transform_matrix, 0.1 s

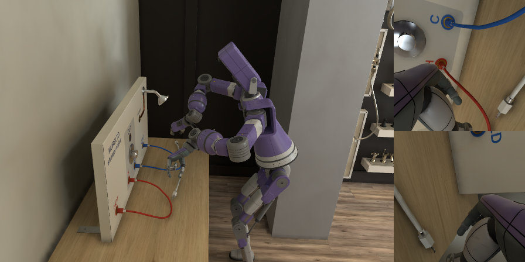R 497 -190 944, 9 -66 -74, 96 25 -10, 20, tips 15 22 125, 15 71 125, 6 43 74, -10 40 66. L 456 374 979, 1 66 -75, -99 12 10, 20, tips 15 -22 124, 15 -71 125, 6 -43 74, -10 -40 66. Base. Camera 322 1800 1875, 2 -91 -42, -100 -4 3
right matrix: -0.249 0.964 0.095 0.497 0.709 0.248 -0.661 -0.190 -0.660 -0.097 -0.745 0.944; gripper: 0.020; thumb: 0.015 0.022 0.125; index: 0.015 0.071 0.125; middle: 0.006 0.043 0.074; ring: -0.010 0.040 0.066
left matrix: -0.154 -0.988 0.009 0.456 -0.739 0.121 0.663 0.374 -0.656 0.096 -0.749 0.979; gripper: 0.020; thumb: 0.015 -0.022 0.124; index: 0.015 -0.071 0.125; middle: 0.006 -0.043 0.074; ring: -0.010 -0.040 0.066
base: 0.000 0.000 0.000

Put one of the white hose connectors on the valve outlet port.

right matrix: -0.251 0.963 0.096 0.497 0.709 0.251 -0.659 -0.189 -0.659 -0.098 -0.746 0.926; middle: 0.007 0.044 0.075
left matrix: -0.155 -0.988 0.009 0.455 -0.739 0.122 0.663 0.374 -0.656 0.096 -0.749 0.951; middle: 0.006 -0.043 0.075
